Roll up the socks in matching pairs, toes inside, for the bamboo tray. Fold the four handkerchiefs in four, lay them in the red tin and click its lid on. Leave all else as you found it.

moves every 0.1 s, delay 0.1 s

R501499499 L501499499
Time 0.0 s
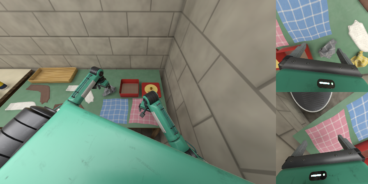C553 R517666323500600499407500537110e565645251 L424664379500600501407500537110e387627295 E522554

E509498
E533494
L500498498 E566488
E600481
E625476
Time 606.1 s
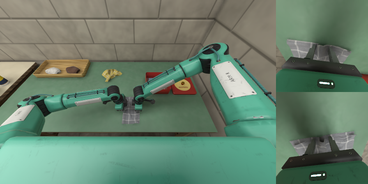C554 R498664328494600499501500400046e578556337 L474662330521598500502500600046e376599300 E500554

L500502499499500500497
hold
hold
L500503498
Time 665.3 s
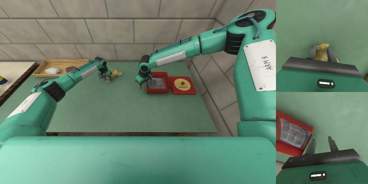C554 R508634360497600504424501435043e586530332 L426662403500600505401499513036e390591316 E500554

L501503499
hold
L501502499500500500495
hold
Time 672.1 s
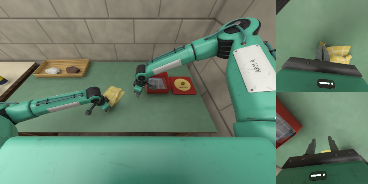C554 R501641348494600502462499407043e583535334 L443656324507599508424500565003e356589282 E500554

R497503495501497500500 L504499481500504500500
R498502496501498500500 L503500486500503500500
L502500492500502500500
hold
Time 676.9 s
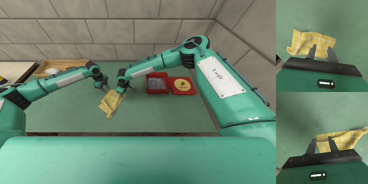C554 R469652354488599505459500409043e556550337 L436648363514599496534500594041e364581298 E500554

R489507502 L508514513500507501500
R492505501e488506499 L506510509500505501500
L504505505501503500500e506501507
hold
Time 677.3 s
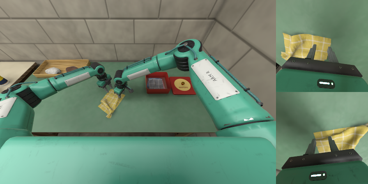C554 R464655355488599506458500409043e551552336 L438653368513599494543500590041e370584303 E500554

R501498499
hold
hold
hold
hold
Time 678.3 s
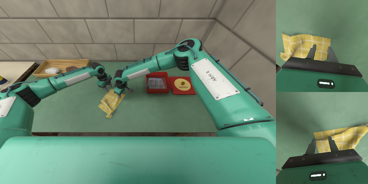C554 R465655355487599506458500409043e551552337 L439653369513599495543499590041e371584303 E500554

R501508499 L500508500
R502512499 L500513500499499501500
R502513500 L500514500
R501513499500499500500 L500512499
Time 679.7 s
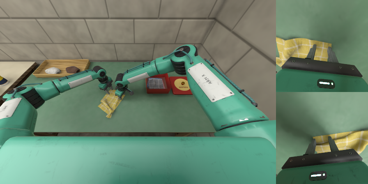C554 R465663355488599505458500409043e550558336 L438661369513599494541500591041e372587303 E500554

R500502499 L501503499
R500502499 L502503498
R500502499500500500494 L502503498500500500497
hold
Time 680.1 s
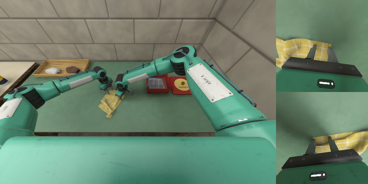C554 R465664356488599506458500409043e550559337 L438662369512599494541500591041e373588304 E500554

hold
R501502500501500500497
hold
L500502499
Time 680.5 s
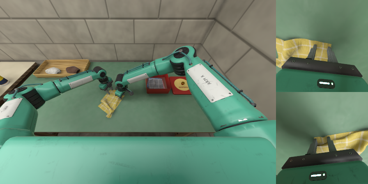C554 R465664356488599506458500409035e549559337 L438662370513599495541500591038e372588304 E500554

R502502500500500500497 L500502499499500500495
hold
L501503498500500500497
R501501499
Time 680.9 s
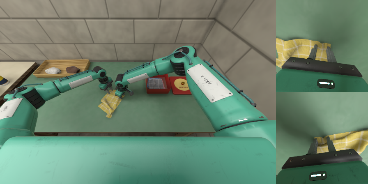C554 R465664356487599505458500409032e550559337 L438662370513599494541500591033e373588304 E500554

R501501499500500500495 L501502498499500501497
hold
R502502500
hold
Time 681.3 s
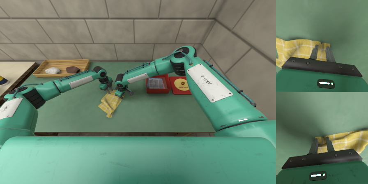C554 R465663355487599505458499409027e550559336 L438662370512599494541500591027e373588304 E500554

hold
L501503498
hold
hold
hold
hold
hold
R501501500
L500502498
hold
R501502499 L501503498
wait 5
L501502498
R501501499
L501503498
hold
R501502499
hold
L501502498
hold
L501503498
hold
R501501499
hold
R501502500
hold
hold
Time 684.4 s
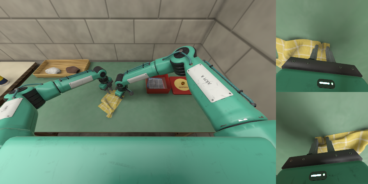C554 R465664356487599505458500409027e550559337 L438662370512599495541500591027e373588304 E500554

hold
hold
hold
R501501499
hold
R501502499
hold
L501502498
hold
L501503498
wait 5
R501501499500500500495 L501503498500500500495
hold
R501502500 L500502498
hold
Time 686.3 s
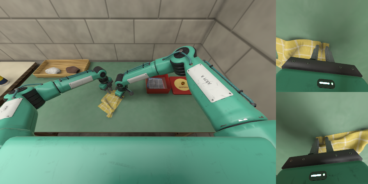C554 R465663355488599505458500409022e550559336 L438662370512599495541499591023e373588304 E500554

L500503498
hold
hold
L501503498499500500500
hold
hold
hold
R501501499
hold
R501502499
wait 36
R501501499501500500495 L500503498499501500495
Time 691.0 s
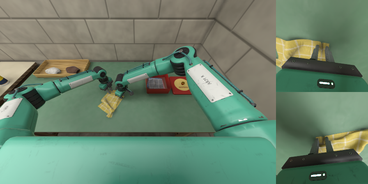C554 R465664356487599505458500409022e550559337 L438662370512599495541500591022e373588304 E500554

hold
R501502500
hold
R501502500500500500497
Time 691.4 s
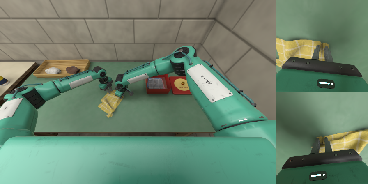C554 R465663356487599506458500409018e550559337 L438662370513599494542500591018e373588304 E500554

hold
R501502499500500500497 L501503498500499500495
hold
L500503498499500500497
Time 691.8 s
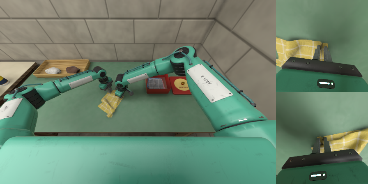C554 R465664356488599506458500409013e550559337 L438662370513599495541499591013e372588304 E500554

hold
R502502500500500500494 L500503498500500500494
R501502499500500500494 L500503498500500501495
R501502500500500500495
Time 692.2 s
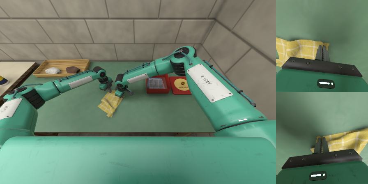C554 R465664356488599505458500409004e550559337 L438662369513599495542499591003e372588304 E500554

L501502499499500500495
hold
hold
L501503499
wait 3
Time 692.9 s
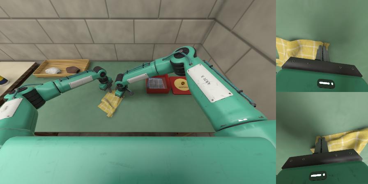C554 R465664356488599505458500409002e550559337 L438662369513599494542500591002e373588304 E500554

L501502499
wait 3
R502497499 L500498499
R502492498501501500500 L499493499500501500500
R502485497501502501500 L499486499500502500500
R503480496 L499480498500502500500
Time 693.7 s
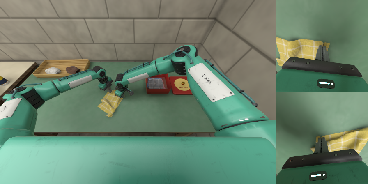C554 R465662355488599506457500410002e550558336 L438661369513599494542500591002e372587303 E500554

R504478495500502500500 L499478498501503500500
R503478495500503500500 L499478498501503500500
R504479493500504500500e503484500 L500478498500504500500e499496501
R505478490500505500500 L502478498500505500500e501492505
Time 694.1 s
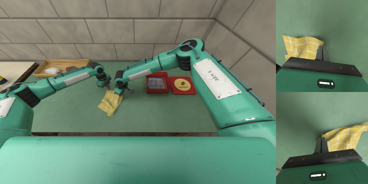C554 R466653354487599507454500411002e553552337 L437652369512599494546499589002e370584303 E500554

R506476486499507500500 L504477498500507501500e501488506
R507475482499508499500 L506475498500508501500
R508474479499510499500 L507474498500510501500
R509474476499511499500 L508473498500511501500
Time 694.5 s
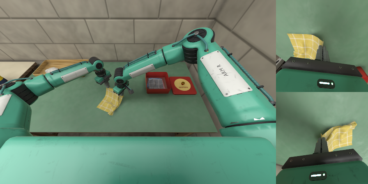C554 R469643347489599508445500417002e556543337 L439642368511599493555500583002e370580304 E500554

R509474474499512499500 L509473498501512501500
R509473473499512499500e504476496 L510472497501512500500
R509473472498513499500e503475495 L511473497501513500500
R509474472498513499500 L511473497500513501500
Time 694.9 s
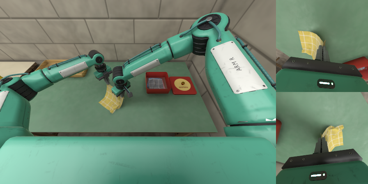C554 R472632337492599508431500428002e558533335 L442631367509599492569499573002e371576307 E500554

R509476474499513499500 L512475497500513501500
R508477476499513499500 L513476497501513501500
R507477476499513500500 L516476496501513501500
R507476476499514500500 L519476494501514500500
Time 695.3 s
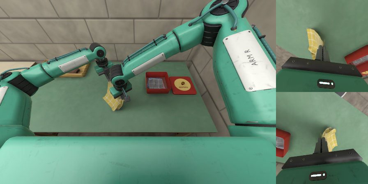C554 R475622327495600508418500442002e560523333 L447621367506599492582500558002e373572310 E500554

R507476475499515500500 L525476492501515500500
R507476474498516500500e501479492 L530476490501517500500e518488516
R507477474498517500500 L533476489501517501500
R507477474499517500500 L536476488501517500500
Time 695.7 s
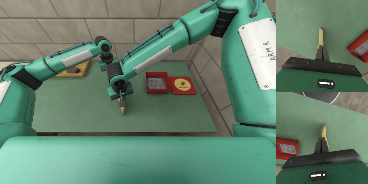C554 R478612317496600507408499462002e561514330 L458611364504600492593500538002e379568316 E500554

R507478475499517499500 L536478488501517500500
R506480477499516500500 L534479488500516500500
R505482479499514500500 L532481489500514500500
R505484481499512500500 L529484490501512500500
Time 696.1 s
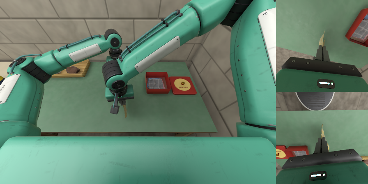C554 R480603307498600507401499485002e561506326 L472602359501600492599500515002e388563323 E500554

R504488485499510500500 L523487492501510500500e517484510
R502491489499507500500 L516490494500507500500e511478507
R502495493499504500500 L509494496500504500500
R501498497
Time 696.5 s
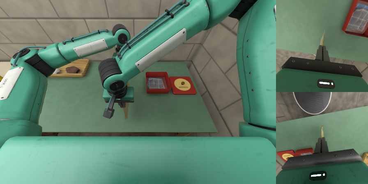C554 R482598302500600506400500498002e561501324 L480597357500600493600500502002e395557327 E500554

hold
hold
hold
hold
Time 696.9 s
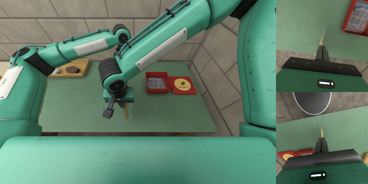C554 R482598302500600505400500499002e561501323 L481597356500600493600500501002e396556327 E500554

hold
hold
hold
hold
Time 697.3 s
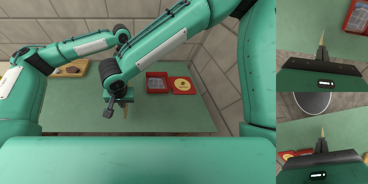C554 R482598302500600505400500499002e561501323 L481597356500600493600500501002e396556327 E500554

hold
hold
hold
hold
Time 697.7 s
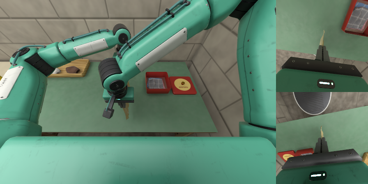C554 R482598302500600505400500499002e561501323 L481597356500600493600500501002e396556327 E500554

hold
hold
hold
hold
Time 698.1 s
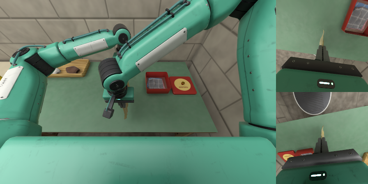C554 R482598302500600505400500499002e561501323 L481597356500600493600500501002e396556327 E500554

R490499498 L490499499
R477500498e476501500 L478500498
R464500497 L465500498
R458501496 L458500498
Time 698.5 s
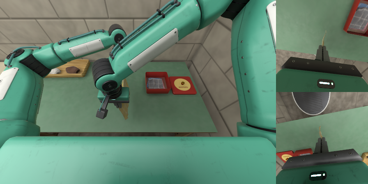C554 R475599301500600505400500499002e556501323 L474598356500600493600500501002e391556325 E500554

R457501496 L456500498
R460501498501500500500 L460501498
R469501498 L470501498
R480502498 L481502498501500501500
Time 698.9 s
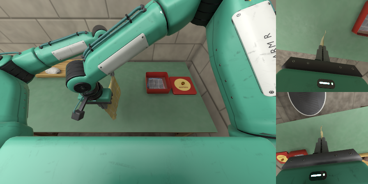C554 R458600300501600506400501499002e541505322 L457598356501600493600499501002e379557317 E500554

R491505498 L492505499
R498509499e494505500 L499509499e498501498
R502514499e495506501 L501514499
R502518499e495509503 L500517499
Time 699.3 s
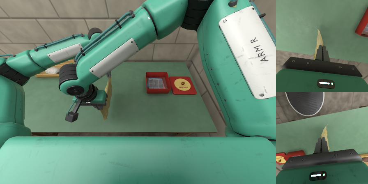C554 R454602300500600506400500499002e534506322 L453601356500600494600500501002e374558314 E500554

R501520499e494511504 L500519499
R501518499e494510503 L501518499
R504516499e497509503 L504516499
R507515499e500508504 L507515499
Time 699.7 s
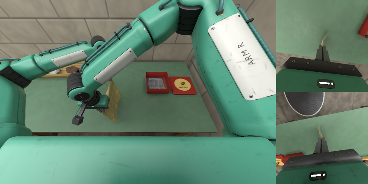C554 R454611300500600506400500499002e532510323 L453609356500600494600500501002e374561313 E500554

R511515499e503507504 L512514499
R515513500e506505504 L516513499
R519513499e509504505 L519514499
R522513499e511503505 L521514499
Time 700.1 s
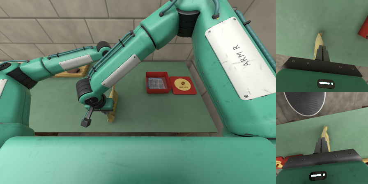C554 R459617300500600506400500499002e533512324 L458616356500600494600500501002e377564315 E500554

R523514499e511503505 L523514498
R523514499e511504505 L523513499
R522515499e510505505 L522514499
R522516499e510506505 L522515499
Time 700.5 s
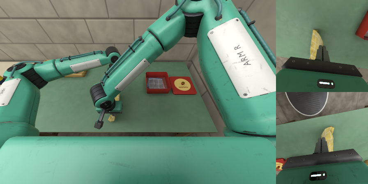C554 R468623300500600506400500499002e537513326 L467622356500600494600500501002e383567319 E500554

R521516499e509506505 L520516499
R520518499e507508505 L520518499
R520520499e506510505 L520520499
R521523499e506511506 L521523499
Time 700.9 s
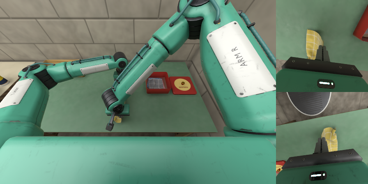C554 R476631300500600506400500499002e540515328 L476630356500600493600500501002e390572322 E500554

R521524499e510518509 L522524498
R522525500e517529513 L522524499
R522526500e519530513 L521525499
R522525499e514523509 L521526499
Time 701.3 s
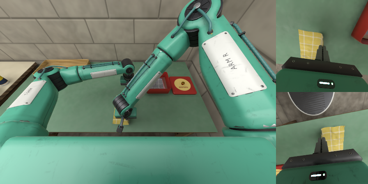C554 R485642301500600506400500499002e544523331 L484640356500600493600500501002e398577325 E500554

R521524499e510517506 L521524499
R520523499e509516505 L521522499
R519521499e510516505 L519521499
R518520499 L517520499
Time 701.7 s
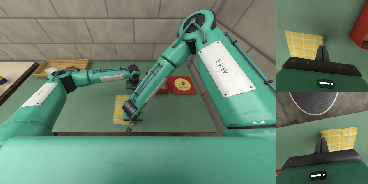C554 R493652301500600506400500499002e549531334 L493651356500600493600501501002e407583327 E500554

R517517499e516520505 L516517499
R515514499e524524506 L515513499
R512510499e523524504 L513509499
R511506499500500500510e522516503 L511506499500500500510
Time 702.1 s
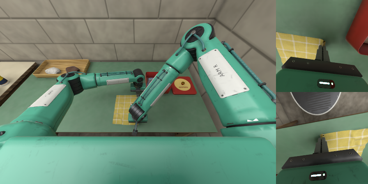C554 R500659301500600506400500499002e555540336 L499658356500600493600500501002e414587327 E500554

R509503499500500500507e517512501 L508503499500500500507
R507501499500500500505e516509501 L507500499500500500511
R506500500e515510500 L507500499
R507500499500500499514e515511500 L507500499500500500516
